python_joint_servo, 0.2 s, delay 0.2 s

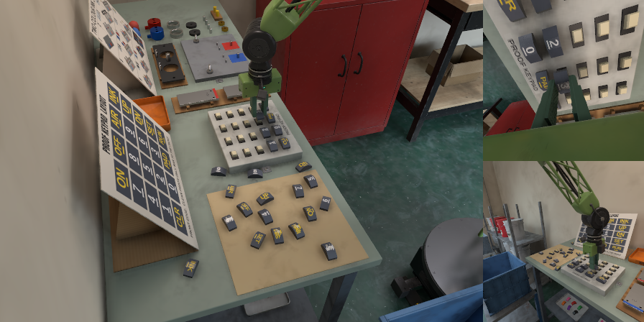R joints 15 51 92 0 37 -116, 908 -224 906, 0 0 -100, 98 20 0, 20. Torso joints 708. Base. Camera 1039 675 1613, -6 -71 -70, -100 9 0
arm.servo_j([0.258, 0.887, 1.610, 0.000, 0.647, -2.032])
arm.gripper.move(0.020)
torso.move(0.708)
base.move(0.000, 0.000, 0.000)

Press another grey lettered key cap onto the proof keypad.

arm.servo_j([0.258, 0.898, 1.609, -0.001, 0.638, -2.030])
arm.gripper.move(0.010)
